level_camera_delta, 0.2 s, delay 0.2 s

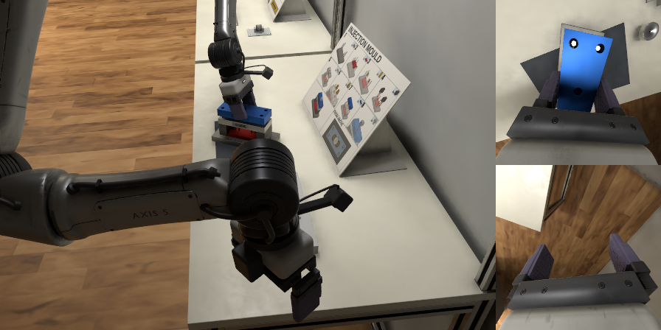R 18 463 348, 9 100 3, 63 -3 -77, 94. L -36 629 1078, 27 96 -13, -42 0 -91, 56. Base. Camera 738, -3 61 79, 100 4 0

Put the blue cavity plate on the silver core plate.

R500500500 L500508500500500500490 B500500500
